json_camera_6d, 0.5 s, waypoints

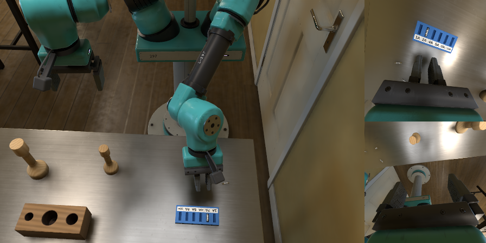R -241 -92 680, 1 61 80, -100 1 0, 94. L 54 161 772, 5 88 47, -99 9 -6, 18. Camera 773, -1 -61 -79
{"right": {"position": [-0.241, -0.092, 0.680], "rotation": [0.008, 0.795, -0.606, -1.000, 0.010, 0.000], "gripper": 0.094}, "left": {"position": [0.054, 0.161, 0.772], "rotation": [0.090, 0.463, -0.882, -0.995, 0.087, -0.057], "gripper": 0.018}}

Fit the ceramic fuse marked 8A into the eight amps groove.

{"right": {"position": [-0.242, -0.092, 0.680], "rotation": [0.008, 0.795, -0.607, -1.000, 0.010, 0.000], "gripper": 0.094}, "left": {"position": [0.039, 0.066, 0.854], "rotation": [0.276, 0.401, -0.873, -0.950, 0.248, -0.187], "gripper": 0.018}}
